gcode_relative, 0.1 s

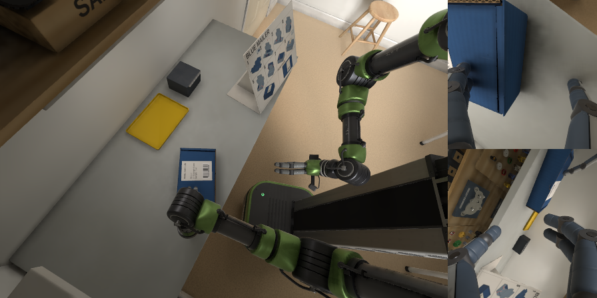R 254 -112 895, 90 0 -44, 39 49 78, 60, tips 0 -39 146, 12 38 146, -12 38 147. L 550 106 851, 6 -35 -94, -17 92 -35, 126, tips 0 75 145, 12 -78 145, -12 -78 145. Base. Camera 492 170 1617, -2 -39 -92, -98 -17 9

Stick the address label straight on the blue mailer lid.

T1 G91 G1 X0.0 Y0.0 Z0.0 A0.0 B0.0 C0.0 S60.4
T2 G91 G1 X6.5 Y9.3 Z0.9 A-0.2 B0.0 C-1.1 S121.7
T2 M100 (index) 0.0 1.5 -0.5
T2 M100 (middle) 0.0 2.3 -0.1
